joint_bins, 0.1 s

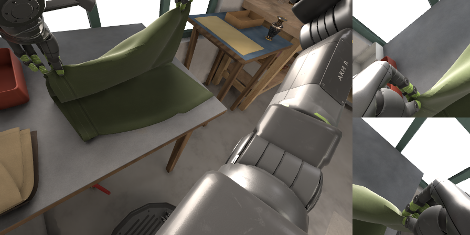R joints 1 111 33 87 100 -75 16, 507 -505 257, -1 0 -100, 99 -14 -1, 0, tips 15 40 124, 22 51 126, 3 50 125, -12 47 122, -28 49 109. L joints 117 -1 -85 79 67 -85 71, 564 -128 144, 0 0 -100, -99 16 0, 0, tips 16 -37 124, 22 -51 126, 9 -51 126, -13 -48 121, -27 -49 109. Torso joints 139. Base. Head -48 45. Camera 162 -64 423, 29 -53 -80, -73 -67 17

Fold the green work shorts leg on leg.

128 128 128 128 128 128 128 0 128 128 128 128 128 128 128 128 128 128 128 128 128 128 128 128 128 128 128 128 128 128 0 128 128 128 128 128 128 128 128 128 128 128 128 128 128 128 128 128 128 128 128 128
